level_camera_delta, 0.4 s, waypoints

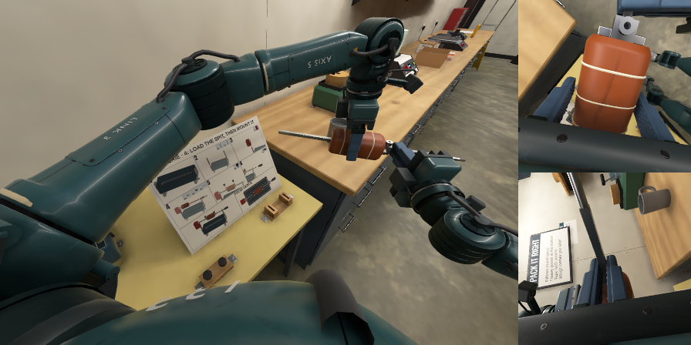R 312 258 339, 8 1 100, 0 100 -1, 8. L 221 266 370, 13 99 -4, -30 0 -95, 72. Base. Head 18 44. Camera 592, 0 69 72, 100 0 0

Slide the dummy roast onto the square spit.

R500499500500499500492 L498486500500500500508 B500500500 E500500
